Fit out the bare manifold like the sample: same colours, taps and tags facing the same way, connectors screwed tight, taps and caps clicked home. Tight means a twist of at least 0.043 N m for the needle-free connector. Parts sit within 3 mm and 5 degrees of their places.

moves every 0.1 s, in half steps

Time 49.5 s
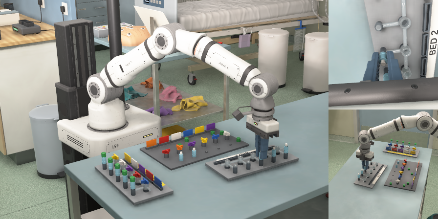C520 R575676625500600501466499594013e504591681

R500500500498584499500
R500500500498564499500
R500500500500536500500
hold
hold
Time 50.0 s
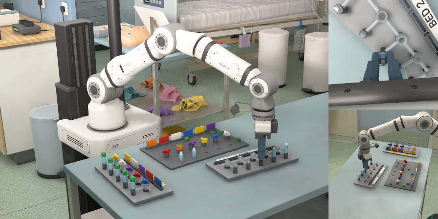C520 R575676625500600500513500599013e505591681

R500500500498500499510
R500500500500500500509
hold
R500500500500496500500
R500500500498476499500
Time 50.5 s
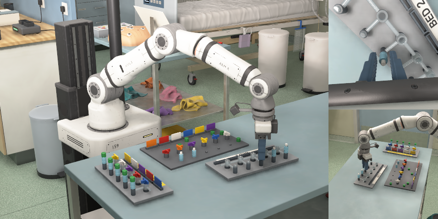C520 R575676625500600500512500599022e505591681

R500500500500450500500
R500498500500422500500
R500498500500404500500
R499498502500394500500
R500500500500392500500
